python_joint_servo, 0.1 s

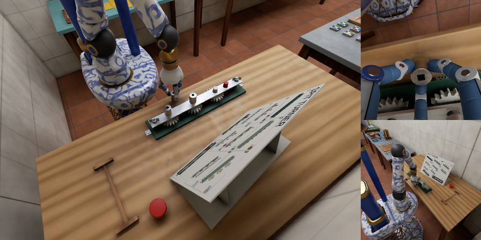R joints -35 10 1 137 0 33 -12, 305 175 880, 0 0 -100, 67 74 0, 23, tips 0 -19 147, 16 10 147, -18 10 146. Torso joints 498. Base. Camera 773 -45 1423, -51 26 -82, 52 85 -5
arm.servo_j([-0.603, 0.172, 0.019, 2.396, -0.006, 0.572, -0.208])
arm.gripper.move(0.023)
arm.move_thumb(0.000, -0.019, 0.147)
arm.move_index(0.016, 0.010, 0.147)
arm.move_middle(-0.018, 0.010, 0.146)
torso.move(0.498)
base.move(0.000, 0.000, 0.000)

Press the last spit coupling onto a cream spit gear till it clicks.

arm.servo_j([-0.599, 0.104, 0.026, 2.355, -0.004, 0.681, -0.232])
arm.gripper.move(0.008)
arm.move_thumb(0.000, -0.012, 0.143)
arm.move_index(0.007, 0.004, 0.142)
arm.move_middle(-0.011, 0.006, 0.143)
